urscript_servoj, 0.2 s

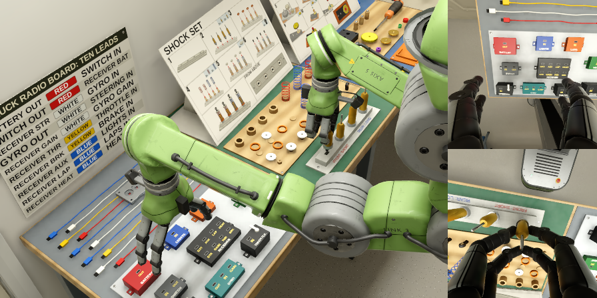R joints -6 -23 50 83 124 142 29, 424 -163 75, 0 0 -100, -19 98 0, 14, tips 19 -15 146, 18 16 146, -18 6 143, -18 -6 143. L joints 16 -19 79 51 124 143 -162, 472 311 151, 0 0 -100, 0 -100 0, 126, tips 18 74 147, 18 -74 147, -18 -74 147, -18 74 147. Torso joints 813. Base. Camera 3 664 910, 49 -54 -69, -79 -61 -8
servoj([-0.0998, -0.3991, 0.8765, 1.4465, 2.1702, 2.4828, 0.5057]) # right
rq_move(226) # right
set_thumb([0.019, -0.015, 0.146]) # right
set_index([0.018, 0.016, 0.146]) # right
set_middle([-0.018, 0.006, 0.143]) # right
set_ring([-0.018, -0.006, 0.143]) # right
servoj([0.2829, -0.3372, 1.3788, 0.8877, 2.1614, 2.4969, -2.8351]) # left
rq_move(0) # left
set_thumb([0.018, 0.074, 0.147]) # left
set_index([0.018, -0.074, 0.147]) # left
set_middle([-0.018, -0.074, 0.147]) # left
set_ring([-0.018, 0.074, 0.147]) # left
set_torso([0.813])
set_base([0.000, 0.000, 0.0000])

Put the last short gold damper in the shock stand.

servoj([-0.0970, -0.3888, 0.8491, 1.4500, 2.1906, 2.4560, 0.5234]) # right
rq_move(254) # right
set_thumb([0.019, -0.003, 0.141]) # right
set_index([0.018, -0.001, 0.140]) # right
set_middle([-0.018, -0.001, 0.139]) # right
set_ring([-0.018, 0.001, 0.139]) # right
set_base([0.000, 0.000, 0.0002])
